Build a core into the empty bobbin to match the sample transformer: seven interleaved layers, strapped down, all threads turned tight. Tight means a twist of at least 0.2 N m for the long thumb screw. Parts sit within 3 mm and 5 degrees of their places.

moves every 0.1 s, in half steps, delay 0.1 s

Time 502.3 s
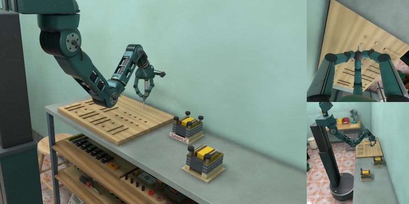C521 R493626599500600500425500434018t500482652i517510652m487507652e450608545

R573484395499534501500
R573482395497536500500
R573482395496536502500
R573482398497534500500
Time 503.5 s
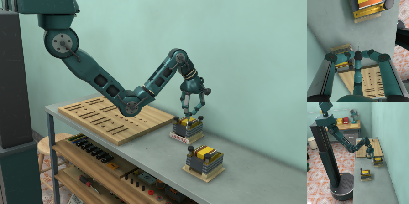C521 R541619533498600500400498497018t500482652i517510652m487507652e477605518

R559508410500516497500
R547514429499512499500
R530514456499506499500
R515514478500504497500
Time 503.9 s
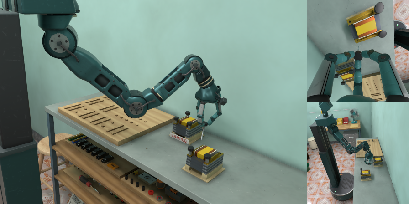C521 R553621516499600500400499507018t500482652i517510652m487507652e483601509

R504508493t500514493i483489490m516491491
R500502497i483488490
R500500500i483488490
Ri483488489
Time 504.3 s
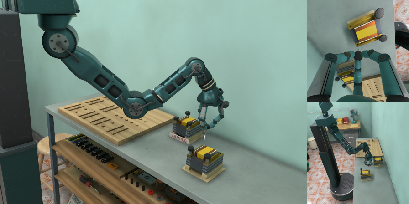C521 R555622514500600500400500508018t500482652i517510652m487508652e483602507

Ri483488489
Ri483488489
Ri483488489
Ri483488490
Ri483488490
Ri483488490
Ri483488490
R500502500499500499500i483488490
